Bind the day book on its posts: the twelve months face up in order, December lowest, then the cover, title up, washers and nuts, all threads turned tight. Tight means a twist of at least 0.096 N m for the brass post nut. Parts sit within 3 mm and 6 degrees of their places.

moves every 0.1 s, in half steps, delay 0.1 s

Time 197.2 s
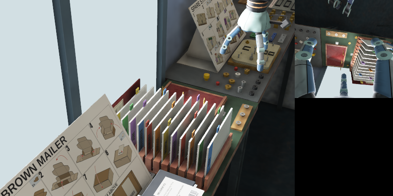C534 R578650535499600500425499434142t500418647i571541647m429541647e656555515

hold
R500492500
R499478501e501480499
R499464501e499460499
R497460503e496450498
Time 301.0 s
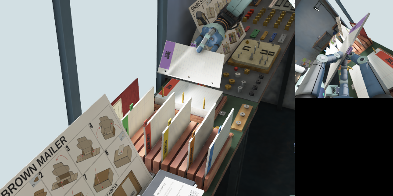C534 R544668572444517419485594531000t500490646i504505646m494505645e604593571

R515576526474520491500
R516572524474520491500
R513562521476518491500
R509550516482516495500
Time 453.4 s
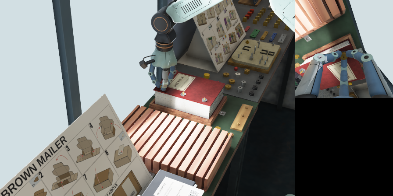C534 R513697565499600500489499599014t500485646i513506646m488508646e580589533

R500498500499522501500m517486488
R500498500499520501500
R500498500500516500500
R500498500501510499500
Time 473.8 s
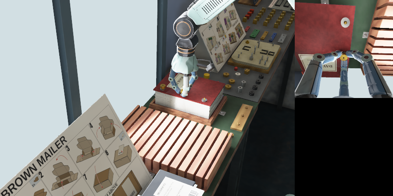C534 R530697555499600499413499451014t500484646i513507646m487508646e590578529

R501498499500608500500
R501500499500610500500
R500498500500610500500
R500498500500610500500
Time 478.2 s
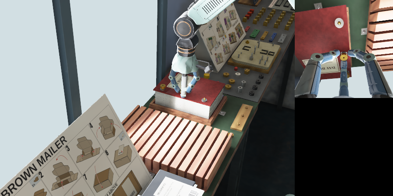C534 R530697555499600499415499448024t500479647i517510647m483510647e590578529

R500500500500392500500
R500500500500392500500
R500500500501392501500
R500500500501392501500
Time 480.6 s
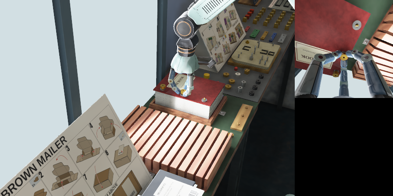C534 R530697555499600499432499427014t500485647i513507647m487508647e590577529

R500498500500610500500
R501498499500610500500
R501498499500610500500
R500498500500608500500
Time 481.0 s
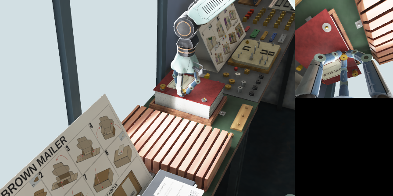C534 R530697555499600499400499502014t500485647i513507647m487508647e590577529

R500498500500610500500
R500498500500610500500
R500498500500610500500
R500498500500610500500
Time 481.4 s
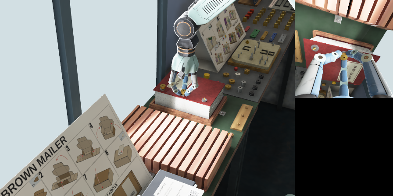C534 R530697555499600500434499575014t500485647i513507647m487508646e590577529

R500498500500612500500
R500498500500610500500i488495494m510492494
R500498500500608500500
R500498500500608500500
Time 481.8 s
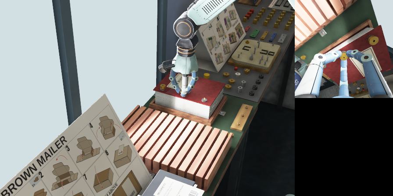C534 R530697555499600500511500599014t500485647i513508647m487507646e590578529

R500498500500610500500
R500498500500610500500
R500498500500610500500
R500498500500612500500
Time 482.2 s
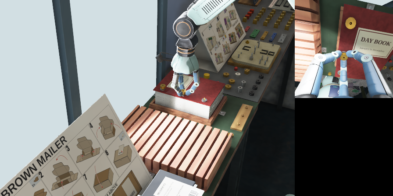C534 R530697555500600500581500559014t500485647i513508647m486507646e590578529

R500498500500610500500
R500498500500602500500t500507497i491495496m508495496
R500498500500570500500t500502499i497498499m503498499
R500498500500534500500t500499500i501501500m499500500
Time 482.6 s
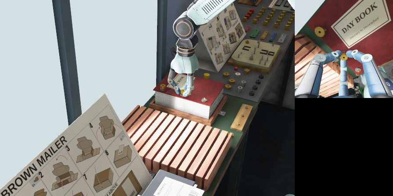C534 R530697555500600499599500485015t500485647i513508647m486507647e590578529

Rt500497500i502502500m497501500
R500500500501502499500t500495500i504503500m496502500
hold
Ri502501500m498501500
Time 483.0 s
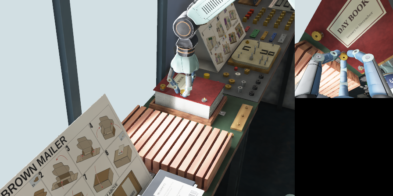C534 R530697555500600500597500476022t500481647i516510647m483509647e590578529

R501500499500492500500
R501500499500454500500
R500500500500414500500m500501500
R500500500500396500500
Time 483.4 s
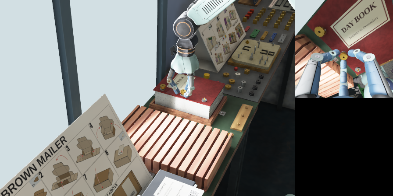C534 R530697555500600500600500500025t500479647i517511647m482510647e590578528

R500500500500394500500t500501500
R500500500500392500500
R500500500500392500500
R500500500500392500500
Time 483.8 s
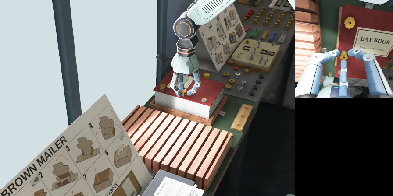C534 R530697555499600501569500572025t500480647i517511647m482510647e590577528

R500500500500392500500
R500500500500392500500
R500500500499390499500
R500500500499390499500
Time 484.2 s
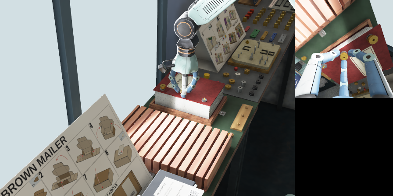C534 R530697555499600500493500600025t500480647i517511647m482510647e590577528

R500500500500394500500
R501500501500392500500
R500500500500392500500
R500500500500392500500
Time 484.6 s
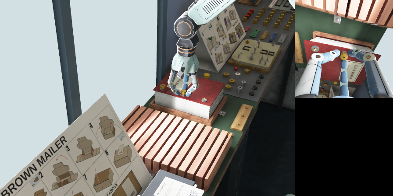C534 R531697555499600500422499563025t500480647i517511647m482510647e590577528

R500500500500392500500
R500500500500392500500
R500500500500392500500
R500500500500392500500
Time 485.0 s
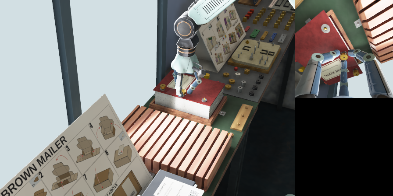C534 R530697555499600500401499486025t500480647i517511647m482510647e590577529

R500500500500392500500
R500500500500390500500
R500500500500392500500
R500500500500392500500
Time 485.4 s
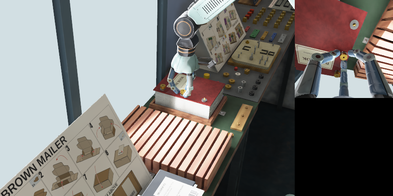C534 R530697555499600499443499418025t500480647i517511647m482510647e590577529

R500500500500392500500
R500500500500392500500
R500500500500392500500
R500500500500390500500
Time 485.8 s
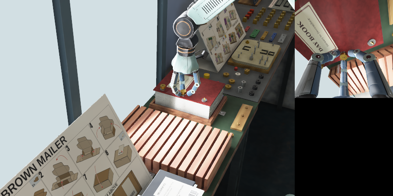C534 R530697555500600499521499402025t500480647i517511647m482510647e590578529

R500500500501398501500t500506500i495496500m505497500
R499498501501422501500
R500498500500452500500t500506499i494496499m505497499
R500500500500476500500t500501499m506497499
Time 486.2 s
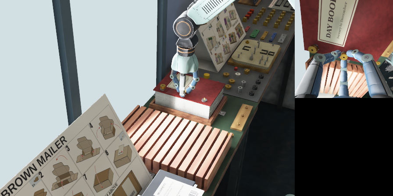C534 R530697556500600500577500437017t500484648i514508648m485509647e590578529

Rt500505498i495497497m505497497
Rt500508496i491494495m509495495
Rt500511495i488492493m512494493
R500500500500508500500
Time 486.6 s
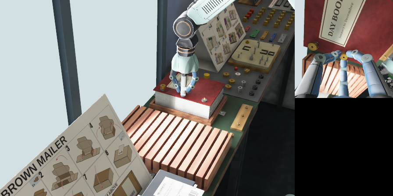C534 R530697555500600500581500442015t500485647i513508647m486507647e590578529

R500498500500546500500
R500498500500588500500
R500500500500608500500m511493494
R500500500500610500500
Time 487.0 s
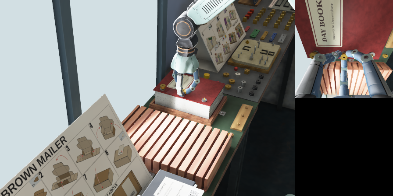C534 R530697555500600500548500412014t500485647i514507647m487509646e590578529

R500498500500610500500
R500498500500608500500
R500498500500610500500
R500498500500610500500
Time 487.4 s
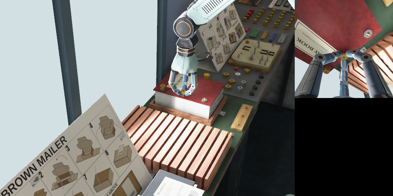C534 R530697555499600500467499406014t500485647i514507647m487508646e590578529

R500500500499610501500
R500498500499610501500i487494493m510492494
R500498500500610500500
R500500500500610500500
